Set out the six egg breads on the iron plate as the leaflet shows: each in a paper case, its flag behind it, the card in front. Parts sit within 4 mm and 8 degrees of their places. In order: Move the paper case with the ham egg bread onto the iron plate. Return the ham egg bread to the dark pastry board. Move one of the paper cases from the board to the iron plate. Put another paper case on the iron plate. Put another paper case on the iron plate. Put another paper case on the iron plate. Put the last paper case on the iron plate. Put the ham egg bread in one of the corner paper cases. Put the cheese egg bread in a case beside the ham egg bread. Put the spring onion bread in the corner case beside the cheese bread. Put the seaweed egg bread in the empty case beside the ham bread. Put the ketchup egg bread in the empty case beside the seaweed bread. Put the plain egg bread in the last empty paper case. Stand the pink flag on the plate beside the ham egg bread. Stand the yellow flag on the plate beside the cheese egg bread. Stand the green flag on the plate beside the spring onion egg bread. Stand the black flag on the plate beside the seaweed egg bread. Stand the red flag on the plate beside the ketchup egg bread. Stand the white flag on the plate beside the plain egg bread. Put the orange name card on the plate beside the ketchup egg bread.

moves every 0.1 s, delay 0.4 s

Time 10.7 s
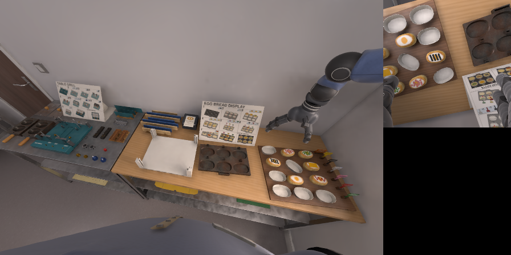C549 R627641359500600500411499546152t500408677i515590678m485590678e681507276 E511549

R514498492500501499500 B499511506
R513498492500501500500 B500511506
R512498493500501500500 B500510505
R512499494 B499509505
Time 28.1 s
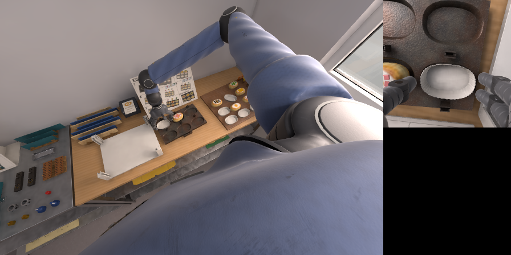C561 R451699371500600500416500445100t500438677i515560678m485560678e543566403 E469560

hold
hold
R503493501501499500500t500503500i500498500m500498500
R508488503t500504500
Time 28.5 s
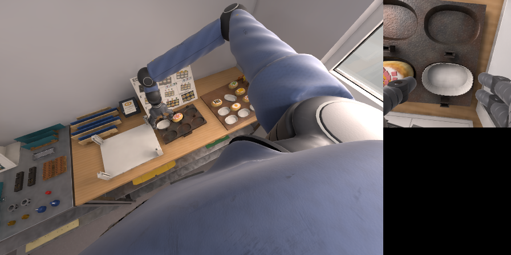C561 R451697371500600500416500445100t500438676i515560678m485560678e543564404 E469560

R514488507500498500500t500502500
R519491510499497500500t500503500i500497500m500497500
R525493515500497500500t500499500i500499500m500499500
R531495518500497500500t500502500i500498500m500498500e535492499
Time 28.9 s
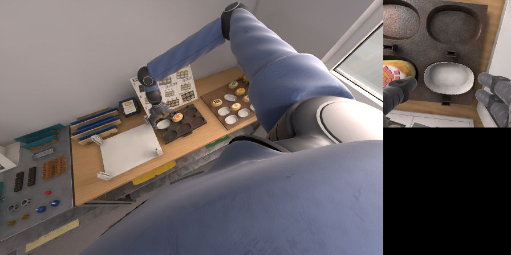C561 R452695372500600500417500445098t500439677i515560678m485560678e544563404 E469560

R533496519500496500500t500499500i500501500m500501500e537491498
R530496517500496500500e534494497
R524498513i500501500m500501500e525496497
R516499509500499499500e517498498
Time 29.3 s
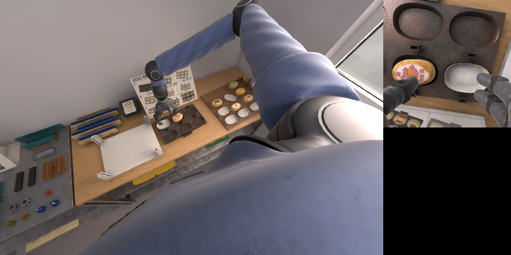C561 R462692378500600500419500441094t500441677i515558678m485558678e554560404 E469560

R507498504
R501498500501499500500
hold
R500499499500500500500
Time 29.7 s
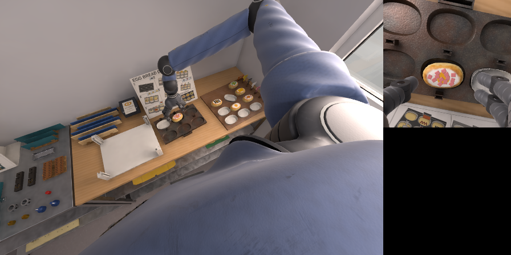C561 R473691385500600500422499438095t500441677i515558678m485558678e568557403 E469560

R500499499
R500500499500501500500
R501507499500504500500
R502515500500507500500
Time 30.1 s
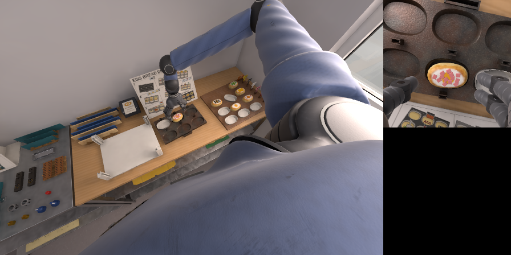C561 R475691386500600500422500437095t500441677i515558678m485558678e570556403 E469560

R502518500500506500500
R502517499501504500500
R501514499
R500510498
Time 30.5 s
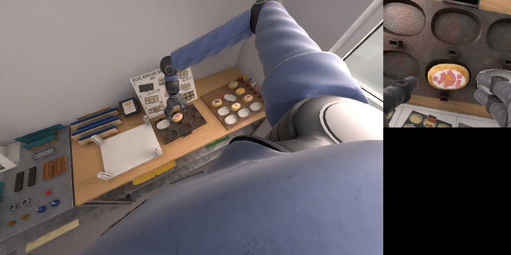C561 R475694386500600500420500440095t500441677i515558678m485558678e570557403 E469560

R500505498500500500500
R500500499
hold
Rt500504500i500496500m500496500
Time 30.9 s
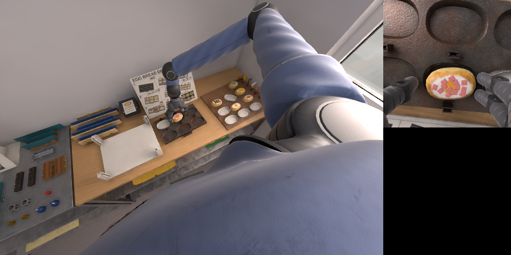C561 R476701386500600500417500445095t500441677i515558678m485558678e570563402 E469560

Rt500505500i500490500m500497500
Rm500499500
Rt500503500i500495500m500500499
Rt500504500i500496500m500501500
Rt500504500
